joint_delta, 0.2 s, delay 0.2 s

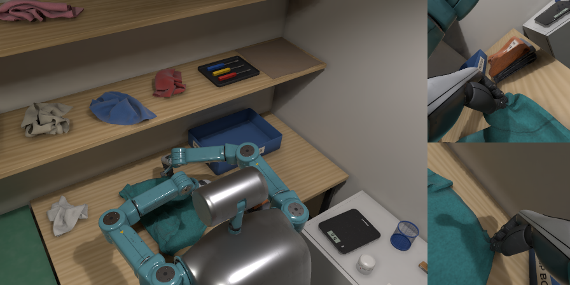R joints 109 11 -106 67 64 -64 65, 689 -67 51, 2 -10 -99, 100 0 2, 0, tips 16 40 125, 22 50 126, 4 45 124. L joints 96 14 -82 103 75 -55 17, 445 -115 82, 0 -11 -99, -27 96 -11, 0, tips 12 -41 124, 21 -46 124, 3 -51 125. Torso joints 208. Base. Camera -444 472 1311, 63 -43 -65, -53 -84 4

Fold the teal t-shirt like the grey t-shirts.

R514452498471498463495501t505536481i495475487m502490494 L502589528573531528486500t507466482i497522487m502512493 B500500500
